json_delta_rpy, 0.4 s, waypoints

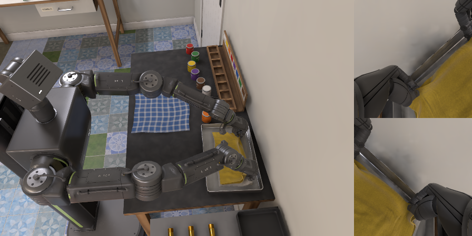R 750 -81 34, 4 0 -100, 100 -1 4, 0, tips 16 42 101, 19 51 108, 3 44 103, -11 40 102, -24 41 92. L 752 101 35, 4 0 -100, -100 1 -4, 0, tips 14 -35 102, 19 -45 106, 3 -40 105, -11 -39 103, -23 -39 91. Base. Camera 501 -534 998, -2 62 -79, 100 -3 -5

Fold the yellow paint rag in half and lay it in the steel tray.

{"right": {"position": {"x": -1.6, "y": -0.6, "z": 0.7}, "thumb": {"thumb_x": 2.2, "thumb_y": 28.3, "thumb_z": -20.7}, "index": {"index_x": -3.7, "index_y": -31.5, "index_z": -15.3}, "middle": {"middle_x": 0.3, "middle_y": -6.5, "middle_z": -3.9}, "ring": {"ring_x": 0.0, "ring_y": -0.1, "ring_z": 0.0}, "little": {"little_x": 0.1, "little_y": 0.0, "little_z": 0.0}}, "left": {"position": {"x": -2.3, "y": -0.3, "z": 0.8}, "thumb": {"thumb_x": 3.9, "thumb_y": -31.6, "thumb_z": -20.3}, "index": {"index_x": -4.7, "index_y": 28.5, "index_z": -16.4}, "middle": {"middle_x": 1.1, "middle_y": 11.9, "middle_z": -7.3}, "ring": {"ring_x": 0.0, "ring_y": 0.1, "ring_z": 0.0}}, "base": {"forward": 0.0, "left": -0.1, "turn_left": 0.0}}
